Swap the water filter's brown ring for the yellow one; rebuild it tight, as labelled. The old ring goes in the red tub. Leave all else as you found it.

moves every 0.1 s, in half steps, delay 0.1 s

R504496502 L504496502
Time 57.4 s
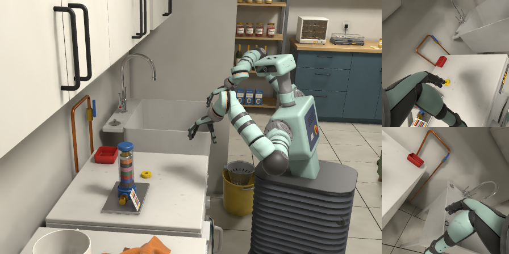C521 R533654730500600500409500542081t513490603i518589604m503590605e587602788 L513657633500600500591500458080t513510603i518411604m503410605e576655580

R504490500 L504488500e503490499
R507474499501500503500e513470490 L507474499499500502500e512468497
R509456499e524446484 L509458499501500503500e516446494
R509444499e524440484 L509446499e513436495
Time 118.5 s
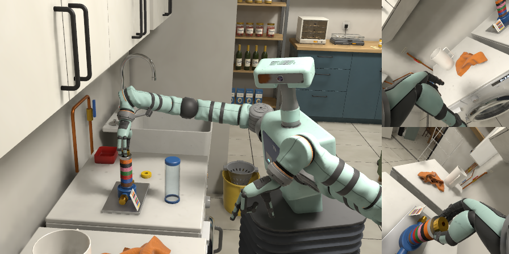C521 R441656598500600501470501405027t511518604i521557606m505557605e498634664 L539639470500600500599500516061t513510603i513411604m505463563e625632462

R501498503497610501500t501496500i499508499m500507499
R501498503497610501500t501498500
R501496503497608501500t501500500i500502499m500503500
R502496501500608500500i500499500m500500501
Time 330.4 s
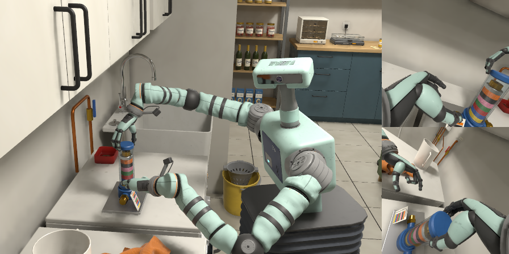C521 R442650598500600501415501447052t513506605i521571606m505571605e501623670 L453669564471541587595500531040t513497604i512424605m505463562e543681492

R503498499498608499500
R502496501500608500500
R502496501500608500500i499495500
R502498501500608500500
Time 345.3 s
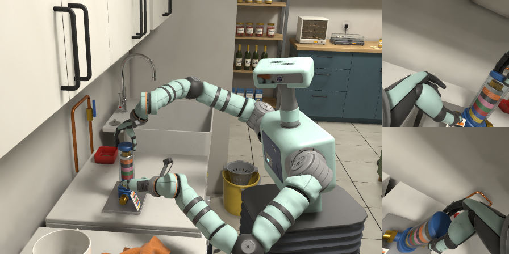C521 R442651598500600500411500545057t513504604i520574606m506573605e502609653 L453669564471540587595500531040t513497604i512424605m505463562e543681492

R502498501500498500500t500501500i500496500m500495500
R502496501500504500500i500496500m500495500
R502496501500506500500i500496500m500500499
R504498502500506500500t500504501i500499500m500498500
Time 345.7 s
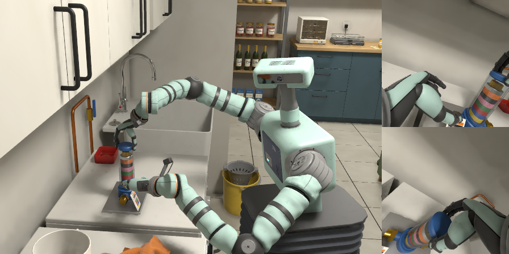C521 R441651598500600500410500545054t512504604i520571606m506571606e502609653 L453669564471540587595500531040t513497604i512424605m505463562e543681492

R504496502500506500500t501516500i500496500m500494499
R504496502500520500500t502526497i499491499m500488498
R504498502500538500500t503530495i499487499m499486497
R504498502500548500500t504528495m499485497
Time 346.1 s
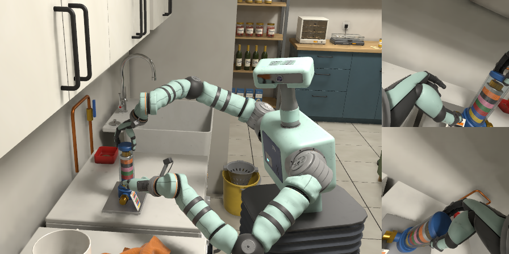C521 R442651598500600500416500555051t510507605i521570605m506571605e502608650 L453669564471540587595500531040t513497604i512424605m505463562e543681492

R503496503500550500500t508528495i498486498m499484496
R503496503500534500500t512527495i497486498
Rt515527495
Rt518528495
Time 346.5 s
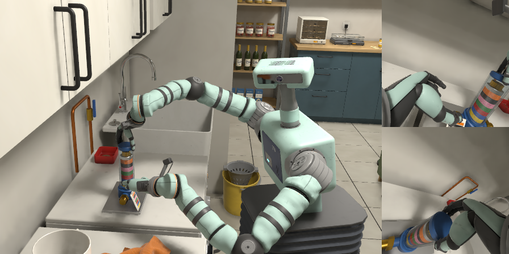C521 R442651598500600500434500575049t503508604i522569605m507570605e503606641 L453669563471540587595500531040t513497604i512424605m505463562e543681492

R505496504500504500500
Rt520528495i496487498
Rt517524497i496489499m498486497
R503494503t508510500i498495500m499494499
Rt499500500i500501500m500501500
R504492502t499499500
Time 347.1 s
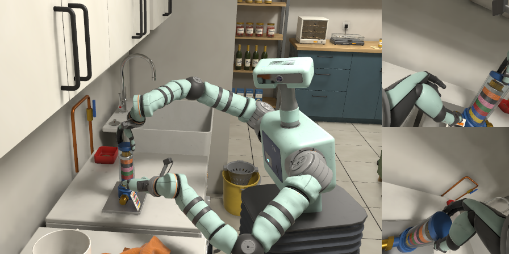C521 R442651598500600500434500575051t503507604i523570605m507571605e503606641 L453669564471540587595500531040t513497604i512424605m505463562e543681492

Rt500499500i500502500m500502500 L504496500t500502500i500499500
R504486502t501499500i500502500m500502500 L506490492t500507500i500493500
R504478502t501496500i500504500m500505500 L509482484t500507500
R507468503500498500500t506490500i499509500m499509500 L513474475
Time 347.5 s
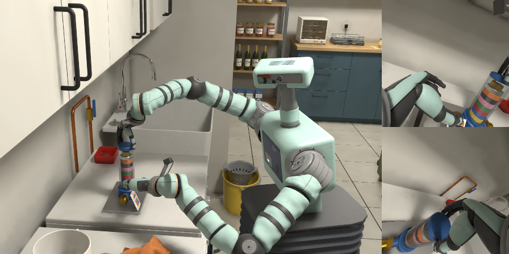C521 R442649598500600500435500576055t503505604i523572605m507573605e503606640 L453668562471540587595500531047t512501604i512420605m505463562e543681491

R512460507500494500500t507489500i498511500m499511500 L514470467
R521462513500484500500t507493501m499506500 L514468462
R533474520500474500500m499502500 L516466463
R541482526500470500500t503501501i499500500 L517468466
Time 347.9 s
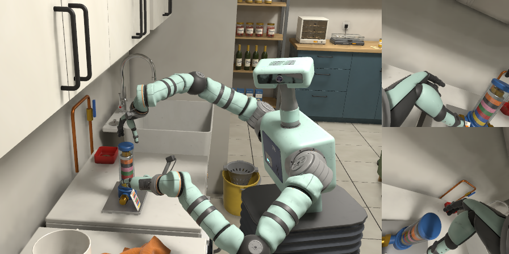C521 R445642600500600500429500570076t510494604i521583605m506583605e505602644 L456662554471540587595500531051t512504604i512417605m505463562e545677485

R544486529500466500500t502501500 L513470469
R547488528500464500500 L510476476
R547490528500464500500 L507484483
R545490528501464498500 L506490492
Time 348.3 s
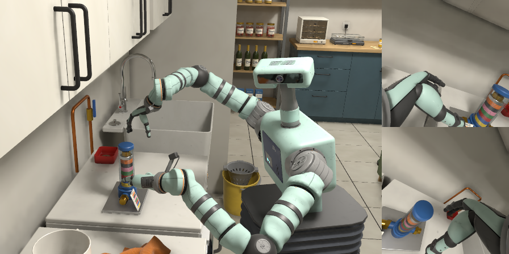C521 R456639606499600500411499546075t512495604i520583605m506583605e508599664 L458657547471540587595500531051t512504604i512417605m505463562e549672479

R543488527501466498500
R543488527499466497500
R541490526501466498500e513522557
R535492521500474500500
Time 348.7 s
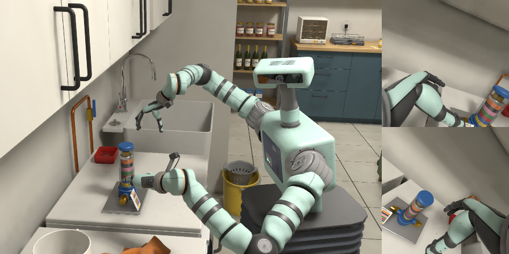C521 R464638611500600500403500524075t512495604i520583605m506583605e511601675 L458657547471540587595500531051t512504604i512417605m505463562e549672479

R522494514498484499500
R513494505501492498500
hold
hold
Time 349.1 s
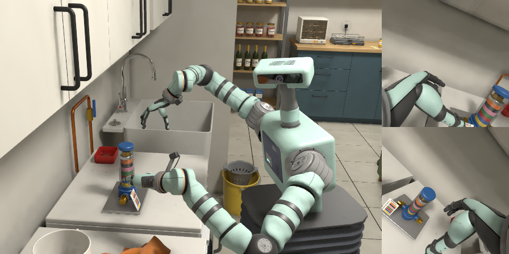C521 R468637614500600500401500513075t512495604i520583605m506583605e513603682 L458657547471541587595500531051t512504604i512417605m505463562e549672479

hold
hold
hold
hold
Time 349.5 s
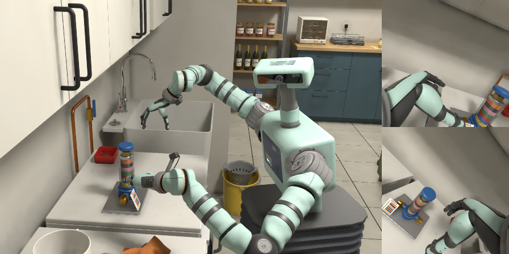C521 R468637614500600501401500514075t512495604i520583605m506583605e513603682 L458657547471540587595500531051t512504604i512417605m505463562e549672479

hold
hold
hold
hold
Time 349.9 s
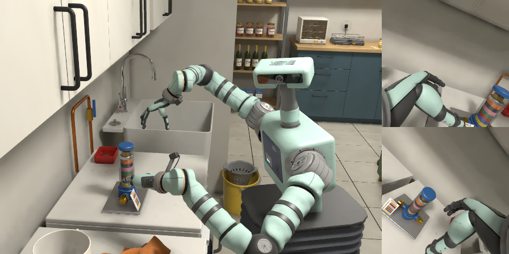C521 R468637613500600501401500514075t512495604i520583605m506583605e513603682 L458657547471540587595500531051t512504604i512417605m505463562e549672479

done
